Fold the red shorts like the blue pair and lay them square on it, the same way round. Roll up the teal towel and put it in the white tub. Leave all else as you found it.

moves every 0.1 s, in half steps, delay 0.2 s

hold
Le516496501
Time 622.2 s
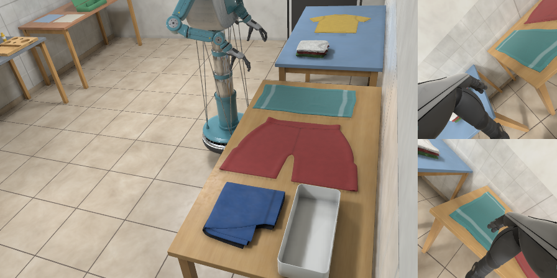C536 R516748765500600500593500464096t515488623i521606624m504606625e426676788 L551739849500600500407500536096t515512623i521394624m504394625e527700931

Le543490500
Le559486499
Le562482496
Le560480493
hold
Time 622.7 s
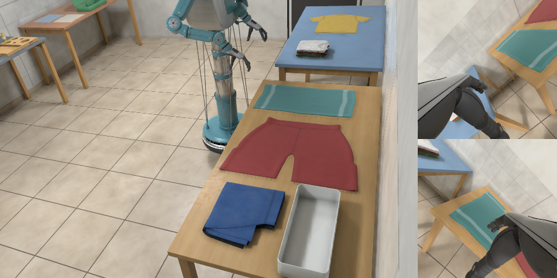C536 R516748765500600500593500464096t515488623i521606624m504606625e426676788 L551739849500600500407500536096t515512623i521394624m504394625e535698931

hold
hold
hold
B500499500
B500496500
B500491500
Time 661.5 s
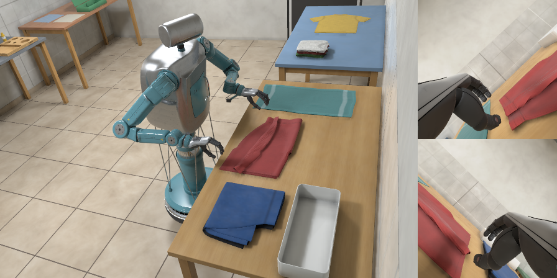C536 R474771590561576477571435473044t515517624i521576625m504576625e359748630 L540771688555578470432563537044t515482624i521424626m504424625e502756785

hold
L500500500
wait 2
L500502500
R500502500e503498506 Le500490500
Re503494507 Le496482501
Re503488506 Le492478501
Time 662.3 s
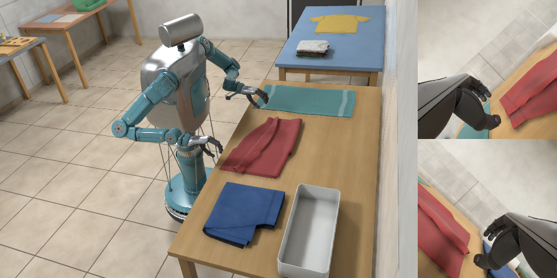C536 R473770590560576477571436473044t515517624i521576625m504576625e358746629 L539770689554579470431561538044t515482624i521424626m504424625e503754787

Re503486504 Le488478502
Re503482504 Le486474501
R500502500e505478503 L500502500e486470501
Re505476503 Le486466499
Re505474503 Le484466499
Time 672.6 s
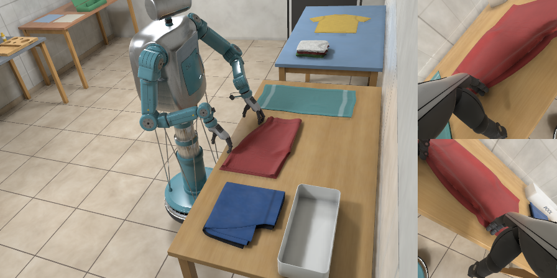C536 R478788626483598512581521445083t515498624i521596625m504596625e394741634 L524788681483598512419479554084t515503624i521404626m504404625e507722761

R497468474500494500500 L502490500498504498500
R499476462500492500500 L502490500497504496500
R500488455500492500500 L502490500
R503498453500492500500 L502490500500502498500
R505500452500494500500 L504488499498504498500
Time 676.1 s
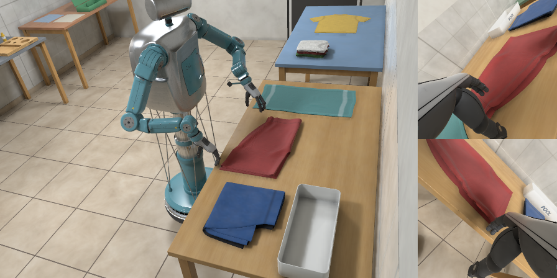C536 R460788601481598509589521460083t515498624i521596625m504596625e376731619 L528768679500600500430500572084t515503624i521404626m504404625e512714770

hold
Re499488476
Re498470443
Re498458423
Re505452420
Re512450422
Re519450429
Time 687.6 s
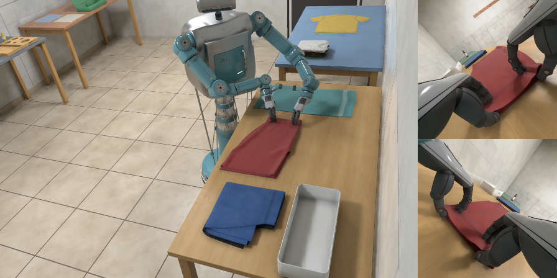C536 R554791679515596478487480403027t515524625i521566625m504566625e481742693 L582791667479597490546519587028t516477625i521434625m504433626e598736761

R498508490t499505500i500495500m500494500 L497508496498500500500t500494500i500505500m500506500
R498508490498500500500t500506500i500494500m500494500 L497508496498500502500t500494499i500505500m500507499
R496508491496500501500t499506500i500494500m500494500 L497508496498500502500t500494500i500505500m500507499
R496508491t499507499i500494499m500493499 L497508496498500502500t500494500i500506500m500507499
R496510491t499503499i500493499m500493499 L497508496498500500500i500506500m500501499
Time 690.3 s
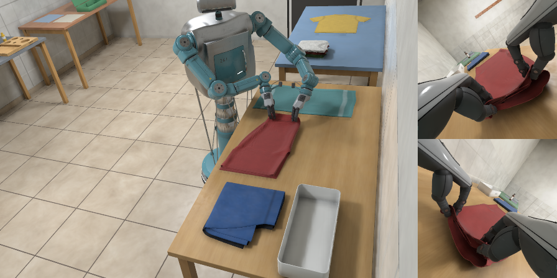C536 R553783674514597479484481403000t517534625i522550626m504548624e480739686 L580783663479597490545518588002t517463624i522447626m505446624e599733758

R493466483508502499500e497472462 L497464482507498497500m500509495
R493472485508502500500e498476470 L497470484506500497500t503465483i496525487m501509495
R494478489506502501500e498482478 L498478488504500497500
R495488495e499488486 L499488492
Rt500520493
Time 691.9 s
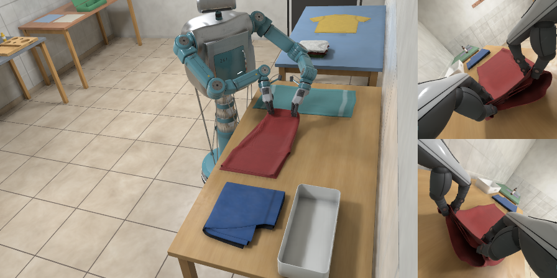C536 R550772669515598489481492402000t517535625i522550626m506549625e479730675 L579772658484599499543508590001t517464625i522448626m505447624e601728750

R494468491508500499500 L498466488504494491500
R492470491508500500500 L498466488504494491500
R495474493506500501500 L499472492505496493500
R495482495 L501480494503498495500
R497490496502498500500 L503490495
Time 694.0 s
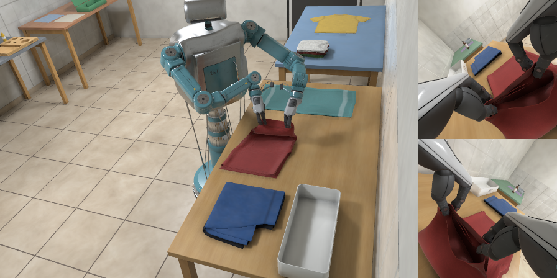C536 R534762627518598496481500402000t517535625i522550626m504547624e462725629 L562762616492600503539500592001t517464625i522448626m505448624e586722706

B538453500
B535457500
B532462500
B527468500
B521474500
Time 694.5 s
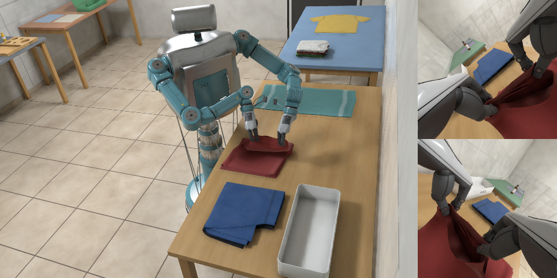C536 R522762598518598497481500402000t517535625i522550626m504547624e449725597 L550762586492600504539500592001t517464625i522448626m505448624e573722673

B515481500
B509489500
hold
hold
hold
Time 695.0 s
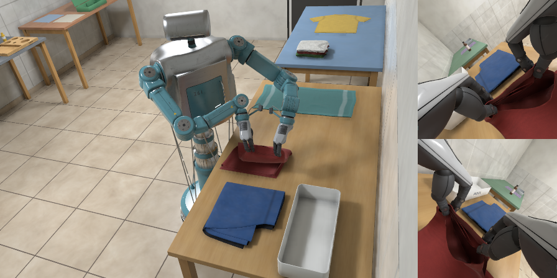C536 R514762579518598497481500402000t517535625i522550626m504547624e443725581 L543762567492600504539500592001t517464625i522448626m505448624e567722658

hold
hold
hold
hold
R500500500500500500500 L500500500
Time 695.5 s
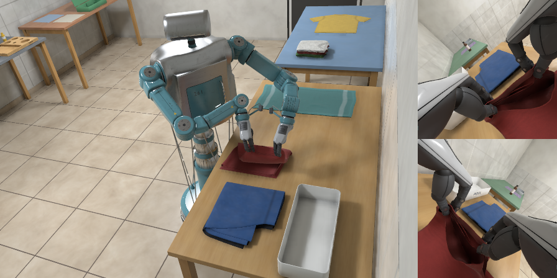C536 R515762579518598497481500402000t517535625i522550626m504547624e443725581 L543762568492600504539500592001t517464625i522448626m505448624e567722658

hold
hold
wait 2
R497508496 L499508496
R494518491502500500500 L498518490502500500500
R491530483502502500500 L495528483
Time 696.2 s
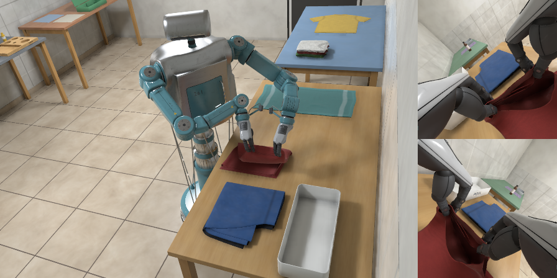C536 R515762579518598497481500402000t517535625i522550626m504547624e443725581 L543762568492600503539500592001t517464625i522448626m505448624e567722658

R490536479502502502500 L494534477502498498500
R490540478504502501500 L494538477504498497500
R490540478 L494538477
R490542478502502500500 L494538477502498500500
R490542478 L494540479
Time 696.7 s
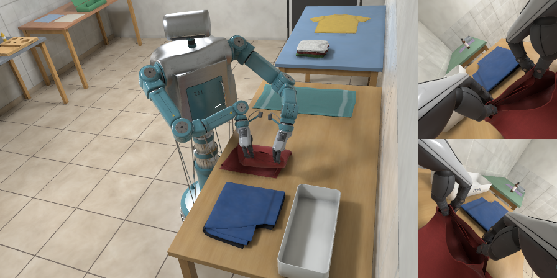C536 R513768576517598498480502402000t517535625i522550626m504547624e440728581 L542768564493600505538498592001t517464625i522448626m505448624e563724653

R490542478 L494540479
R490542478e485506497 L494540477
R490542479e485504497 L494540477
R490540479 L494538479
R491534483 L495532485
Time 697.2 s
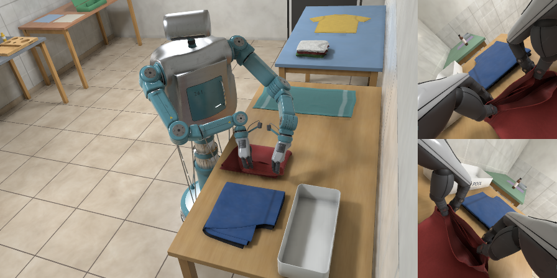C536 R511780569518598499479503402000t517535625i522550626m504547624e436730581 L539780558492599507538496593001t517464625i522448626m505448624e556726647

R492526487 L498524488
R495516495 L499512494
hold
hold
R498502500 L502500500
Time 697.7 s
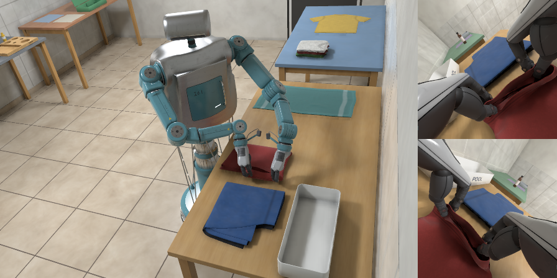C536 R509787565518598499479503402000t517535625i522550626m504547624e434732581 L538787554493599507538496593001t517464625i522448626m505448624e550726642

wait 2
R498500498496500501500t502532485i496479489m501494496 L502498498494500501500t502468486i497522490m499506497
R498498498490500502500t500515494i499497498m500506500 L501496496490500502500t500486494i498505497m499496500
R500498498488500502500t498494499i499513501m500519502 L501494494489500504500t498507499i499487500m499486501
R499498496487500505500t497486500i499518501m499523502 L501494494487500505500t498515500i500483500m500483501
R499498496487500505500t497482500i498520499m499520500 L499496496487500505500t499517500i500480499m500483501
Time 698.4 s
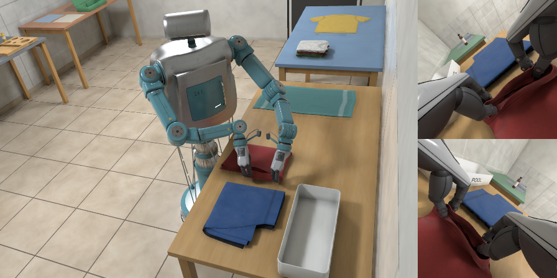C536 R509786565517598496479500402000t518536625i523552626m505549624e434732581 L538787554492600504538500593002t517464625i521447626m504447624e551727644

R499496496486500503500t498487500i499514498m500509499 L498496498489500504500t499513500i500488498m500492500
R499496496488500502500t500496500i500505498m500502499 L497496496489500506500t500504500i500496499m500497500
R499496494488500502500i500500499 L497496496487500507500i500501500
R499496494488500502500i500498500 L497498496487500505500
R499496496488500502500 L497496496489500504500t500499500
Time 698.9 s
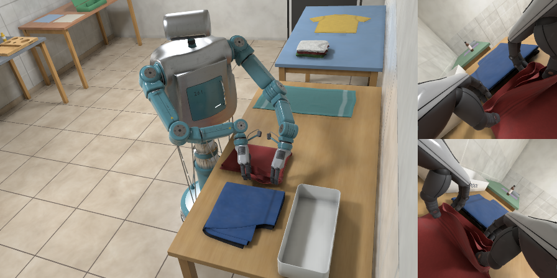C536 R509786563514598485479488403037t515521624i521574625m504573625e436732582 L537785552488599493537512592037t515479624i521426625m504428625e552730647

R499496496486500503500t500504499i500500501 L497498496489500504500i500501500
R501496496488500502500t501509499i500497500m500498500 L499494496489500504500
R502492500490498502500t500501500i501500500m500500501 L500490498491500504500
R500484502494500501500t500497501 L500484500494500503500
R500474502494500501500i500501500m500501500 L501476504494500503500
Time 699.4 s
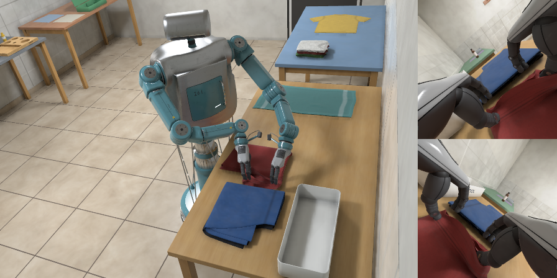C536 R508784562512596474479477405032t515525624i521572625m504572625e437732583 L537784551484597482536523590035t515478624i521428625m504428625e552733650

R503468506490500502500 L501468506493500503500
R507470513486500503500e518488501 L505470513489500504500
R508478521484500503500 L504478522485500505500
R511488528488500502500 L508490531487500505500
R512498532490500502500 L509498535491500504500
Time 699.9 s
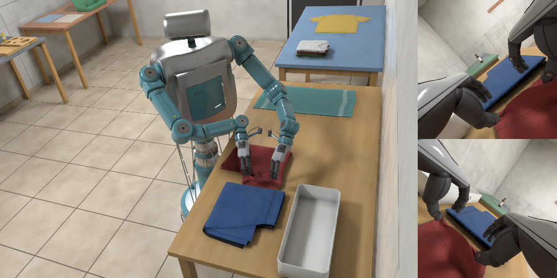C536 R509779562511594467480470407034t515522625i521572625m504572625e440730583 L537778551481595476536530589035t515478624i521428625m504428625e555734655

R513506534 L509506535494500503500
R513508534494500501500e515520534 L510508533494500503500
R509508529e510520533 L509506527
R506506521496500501500e508512521 L504506522498502502500
R504504509 L502504510
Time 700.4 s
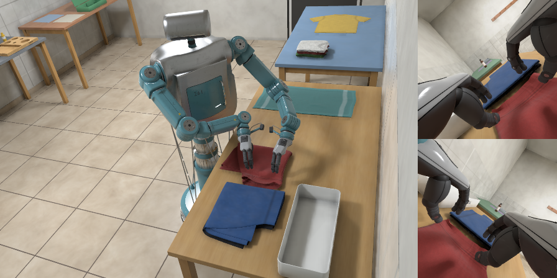C536 R512777570509591459481461410034t515522625i521572625m504572625e445732589 L539777559478592467534539586035t515478624i521428625m504428625e558738667

hold
hold
hold
hold
hold
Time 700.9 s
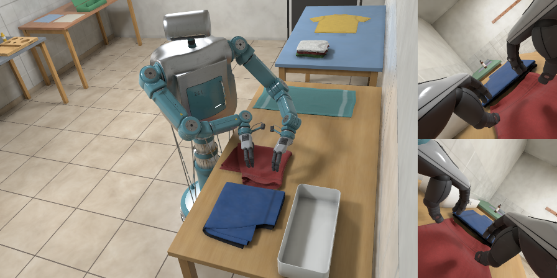C536 R513778573509590457481459411034t515522625i521572625m504572625e447733592 L540778562476591466534541585035t515478624i521428625m504428625e559739669

hold
hold
R500500502
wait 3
R492498501505502503500t500495500i500505500m500505500 L504498497501498496500t500506500i500494500m500494500
R484496503511504504500t500489500i500510500m500510500e489508498 L509496492507498493500t500510500i500490500m500490500
R477494506518508507500t500490500e470542526 L515494485512498490500
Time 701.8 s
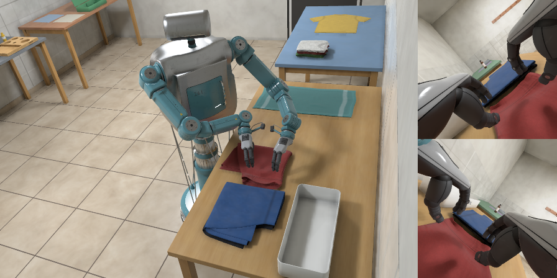C536 R513778574509590457481459411035t515522625i521572625m504572625e447733592 L540778562477591466534540585035t515479624i521428625m504428625e559739669

R469492508522510508500e460572567 L519494482516498487500
R460492503522512510500e463572582 L521490480516498487500
R458492502520512510500e476552580 L521490480516498487500
R466494502518508509500e489532563 L517494485514498487500
R476496502512506508500e496518545 L512494490508498490500
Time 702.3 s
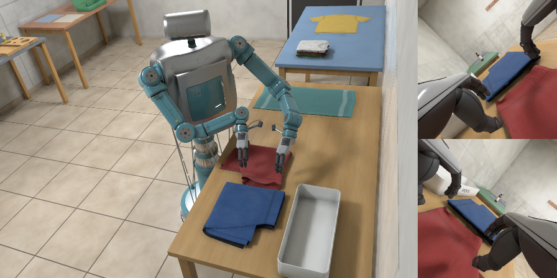C536 R505776576500596474476474406055t515512625i521581625m504582625e440745602 L545776559487596477536527589055t515488624i521419625m504418625e560734663

R488498502505504505500e501508524 L507496495
L504498497502500498500
hold
hold
R500500500
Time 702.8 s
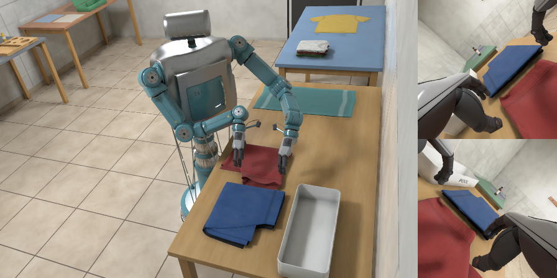C536 R500776577494598482473481406055t515512625i521581625m504582625e439749612 L547775557493598482537519591055t515488624i521419625m504418625e561730658

hold
B499501500
B494505500
B484513500
B473522500
B464529500
B457534500
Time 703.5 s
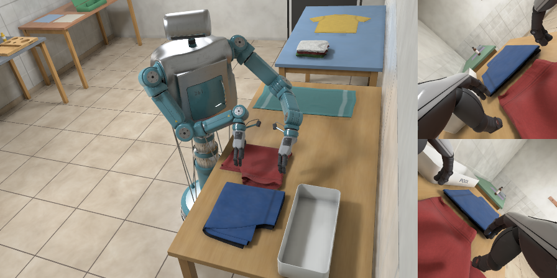C536 R501776580494598482473481406055t515512625i521581625m504582625e439749616 L548776560493598483537519591055t515488624i521419625m504418625e561730661

B454536500
B455536500
B458533500
B464528500
B473522500
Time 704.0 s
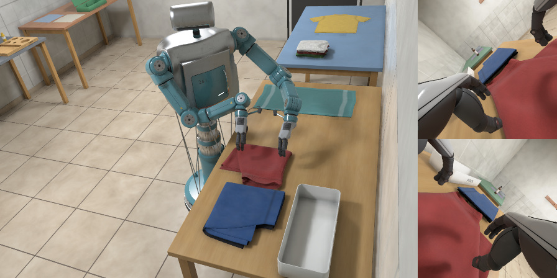C536 R506776607494598481473480406055t515512625i521581625m504582625e444749645 L552775587493598482537519591055t515488624i521419625m504418625e566730691

B484514500
hold
hold
hold
hold
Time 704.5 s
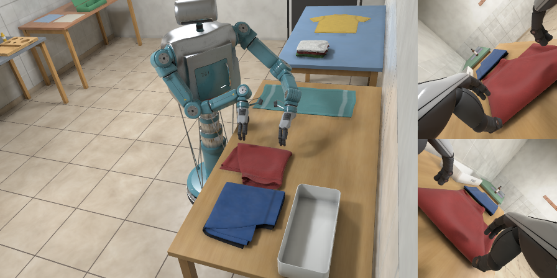C536 R509775626494598481473480406055t515512625i521581625m504582625e447749662 L556775607493598482537519591055t515488624i521419625m504418625e569730707

hold
hold
hold
R499518496498500500500e495500493 L498518498498500500500
R499538494496500501500e491498483 L497538496496500503500
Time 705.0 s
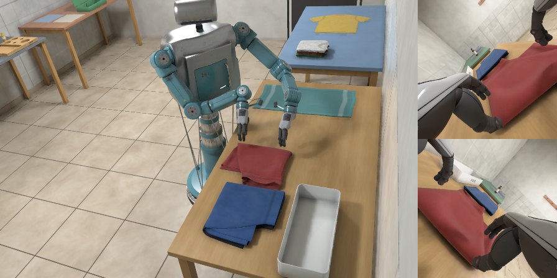C536 R509776625494598481473480406055t515512625i521581625m504582625e447749661 L556775605493598482537519591055t515488624i521419625m504418625e569730706

R498548490496500501500e492498479 L497548494496500503500
R500544490e494498481 L497544493496500501500
R499532494498500500500e497496486 L497534496
R500522498e498496490 L500522498498500500500
R500518500e499496492 L500516500
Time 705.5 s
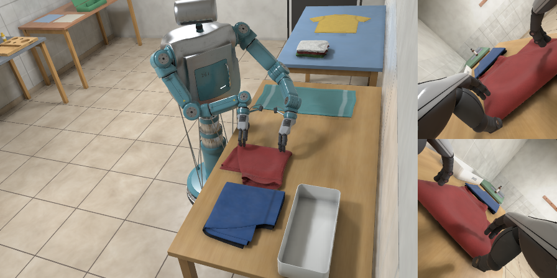C536 R509784624494598479473478406055t515512625i521581625m504582625e445749658 L555784604492598480537522590055t515488624i521419625m504418625e566733705

R500516500e499498492 L500516500
R500514500e500498492 L500514500
R500514500e500498492 L500514500
hold
L500504500
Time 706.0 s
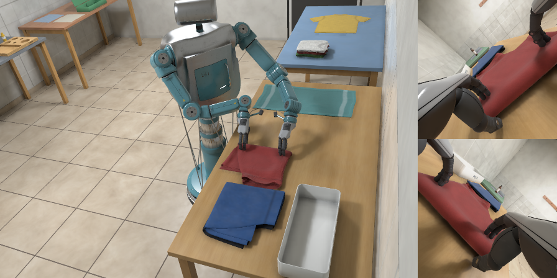C536 R509789623494597478473477406055t515512625i521581625m504582625e445748655 L555789604492597479537523590055t515488624i521419625m504418625e563735705

hold
R500504500
hold
R500504498t500506500i500495500m500495500 Lt500494500i500505500m500505500
R499504496e501496494 L497504496
R499504494498500500500t500506500i500495500m500495500e500494488 L497504494498500500500t500494500i500505500m500505500
R497504493496500501500t500505500i500495500m500495500e502494487 L497504493496500501500t500495500i500505500m500505500
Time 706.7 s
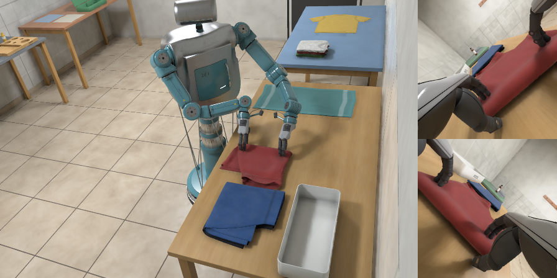C536 R509790623494597479473478406051t515514625i521579625m504580625e445748655 L555790604492597479537522590051t515486624i521421625m504420625e563735705

R497504493494500503500t500504500i500496500m500495500e502494487 L499504494496500503500t500496500i500505500m500505500
R497504493494500503500t500504500i500496500m500495500e502494489 L499504494494500503500i500505500m500505500
R497504493494500503500t500504500i500496500m500495500e502494489 L499504494494500503500t500496500i500505500m500505500
R497504493494500503500t500505500i500496500m500495500e502494489 L497504494494500501500t500496500i500505500m500505500
R497504493494500503500t500505500i500496500m500495500e504494491 L497504494494500501500t500496500i500505500m500505500
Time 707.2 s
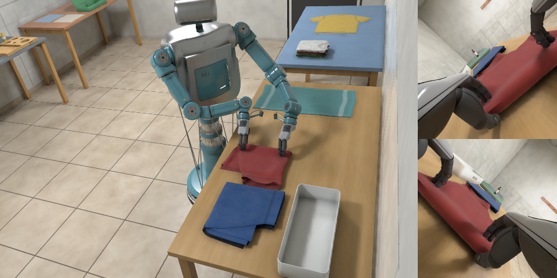C536 R508790622493597475473475407039t515519625i521573625m504573625e446746651 L554790603490597477536525590039t515481624i521428625m504427625e562735704

R497504493492500501500t500505500i500496500m500495500e504492491 L497504494494500503500t500496500i500505500m500505500
R497506494492500501500t500505500i500496500m500495500e504492491 L499506494493500503500t500496500i500505500m500505500
R497506493493500503500t500505500i500496500m500495500e505494493 L497506494493500503500t500496500i500505500m500505500
R497506493493500503500t500505500i500496500m500495500e507494495 L497506496493500503500t500496500i500505500m500505500
R499506492493500503500t500505500i500496500m500494500e507494495 L499506494493500503500t500496500i500506500m500505500
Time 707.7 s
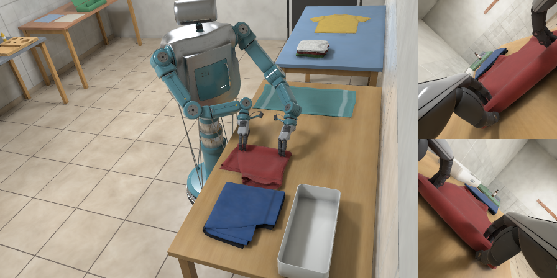C536 R508790621492595470474469409027t515525625i521567625m504566625e446744649 L554790601488595471536531588027t515476624i521435626m504434625e561736704

R497506493493502503500t500505500i500496500m500494500e507494495 L499506494492500501500t500496500i500506500m500505500
R497506493493502503500t500505499i500495500m500494499e507494495 L497508494492500501500t500496500i500507500m500506500
R497506493491500504500t500506500i500495500m500493499e506494497 L497508494491500504500t499495500i500507499m500506499
R497508493491500504500i500495500m500493499 L497508494491500504500i500508499m500506499
R497506493492500501500t499500500i500494500m500493499 Lt499495500i500508499m500506500
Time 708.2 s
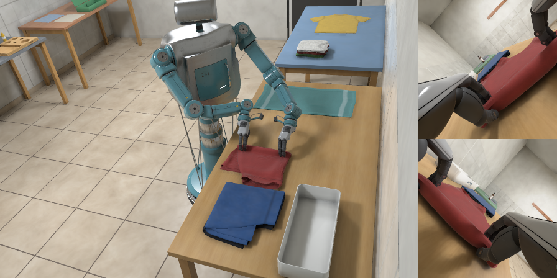C536 R507790619490592463474462411015t516531625i521561626m504559626e448742647 L553790600486592464535538586014t516472624i521442626m504442626e559738704

Ri500494500m500498499 Lt499500500m500505500
R497508494i500493499 L500510498498500500500i500507498m500506499
Ri500492499 L500510498i500503499m500507499
Ri500492499 Lt500490498i499508497m500503498
Ri500492498 Lt502478494i498515494m501506496
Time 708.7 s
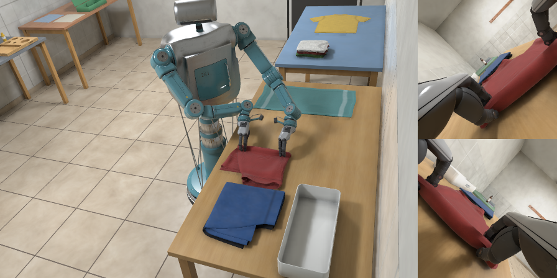C536 R507790618489591459475458413012t516529625i521556626m504558626e449742647 L553790599484591461534542584010t515472625i522447626m504447626e557739704

Rt501514496i499489495m501493497 Lt503466487i497523489m501510493
Rt502527491i498483492m501489495 Lt504464485i497525488m501511494
Rt504537484i497478488m501486493 Lm501512494
hold
Rt504536484i499479489m500491496 Lt505464484i497524487
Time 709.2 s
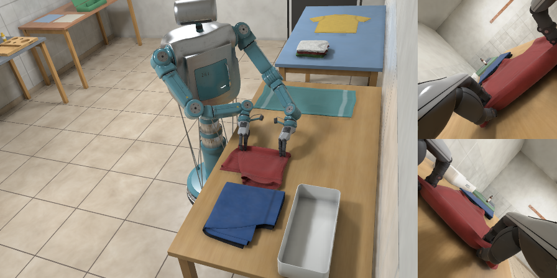C536 R508790618489591459475458413006t515530625i520549625m504553624e449742647 L553790599484590460534543584004t514469624i521450626m504449625e557739704

L500508500502500500500
hold
Rt503534485i497476488m501490495
Lm498512493
Rm501489495
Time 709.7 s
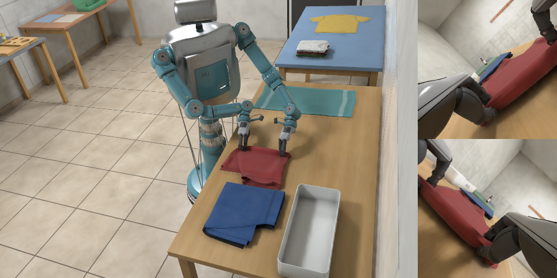C536 R507790618489590459475457413004t516533624i521552626m504552624e449742647 L553790599484591461534543584004t514469624i522450625m507449625e557739704

Rt503535485
hold
Rt503535484i497475487 Lm503512494
hold
Rt503535484m501488494
Lt506463484
hold
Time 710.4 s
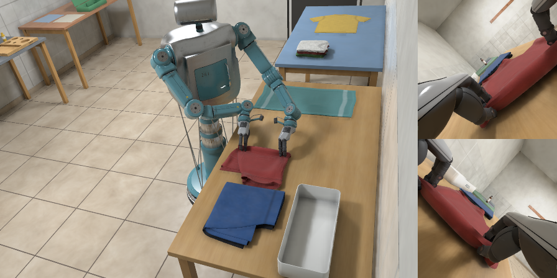C536 R507790618489590459475457413004t516533624i521552626m504552625e449742647 L553790599484591461534543584003t514469624i521450625m502450625e557739704

Ri497474487
hold
hold
Rt503536484
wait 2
R496500499 L500500500
R495488497 L500488500
R497474496e490506502 L500474498
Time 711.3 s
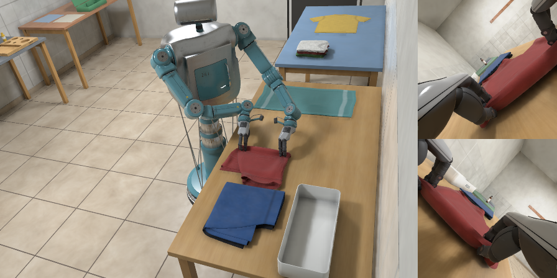C536 R508790618489590459475457413004t516533625i521551626m502552625e449742647 L553790599484591461534543584003t514469624i521450625m502450625e557739704

R497462496e486520521 L499460496
R497456494502500502500e483524528 L499454494502500500500
R497454493504500499500e486520525 L499452492504500499500
R496454489506500499500e489514518 L498454490506500497500
R494454489506500499500e493510516 L498454488506500497500
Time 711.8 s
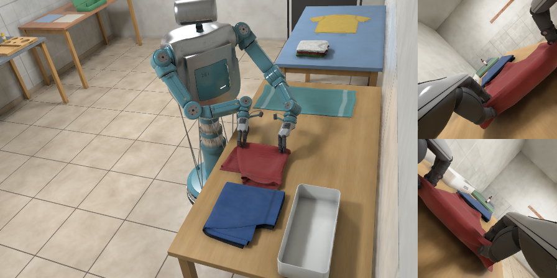C536 R507784617489591460475458413003t516533625i521551626m502551625e446745649 L552784598484591461534542584003t514468624i521450625m502450626e561737705

R494456489504500499500e497508515 L498454488506500499500
R494458489504500499500e501506514 L497454486504500499500
R495456487504500499500e502504512 L495456487504500497500
R493458487e506502511 L495458487504500497500
R494466491502500500500e506502509 L498464490504500499500
